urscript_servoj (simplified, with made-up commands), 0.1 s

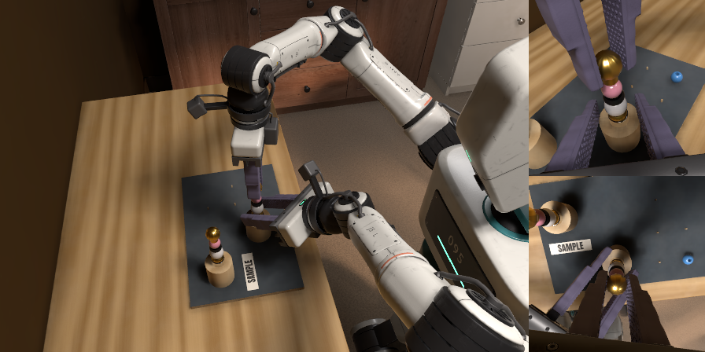R joints 132 40 -103 90 -59 104 -115, 439 -217 157, 0 0 -100, -26 -97 0, 24. L joints 131 -3 -112 107 58 -37 94, 440 -217 81, 56 -61 -57, -74 -68 0, 46. Torso joints 203. Base. Camera 490 365 807, -8 -68 -73, -99 16 -4
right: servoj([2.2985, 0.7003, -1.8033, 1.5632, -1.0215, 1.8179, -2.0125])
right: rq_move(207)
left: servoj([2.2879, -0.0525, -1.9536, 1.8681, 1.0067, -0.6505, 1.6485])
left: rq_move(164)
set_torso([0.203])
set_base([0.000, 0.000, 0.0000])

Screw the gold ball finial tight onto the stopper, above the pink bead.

right: servoj([2.2946, 0.7020, -1.8047, 1.5673, -1.0234, 1.8143, -2.0117])
right: rq_move(231)
left: servoj([2.2795, -0.0596, -1.9563, 1.8550, 1.0026, -0.6487, 1.6465])
